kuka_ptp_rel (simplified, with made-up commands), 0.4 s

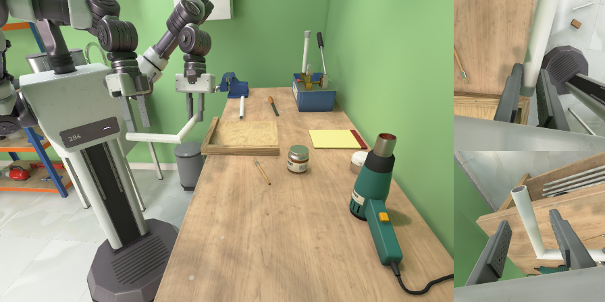R joints 147 -11 -104 94 -70 41 156, 414 93 231, 25 -10 -96, -59 77 -23, 56. L joints -15 132 33 125 -49 34 -68, 429 252 200, 21 -27 -94, -78 -63 0, 21. Torso joints 642. Camera 1027 -64 495, -70 49 -52, 61 79 -7

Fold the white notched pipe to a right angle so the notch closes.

R: PTP_REL {A1 2.04, A2 -0.37, A3 0.32, A4 -2.33, A5 -1.38, A6 2.74, A7 -2.26}
L: PTP_REL {A1 -0.13, A2 0.08, A3 0.01, A4 -0.12, A5 0.05, A6 0.01, A7 -0.03}
L: GRIP(0.0)
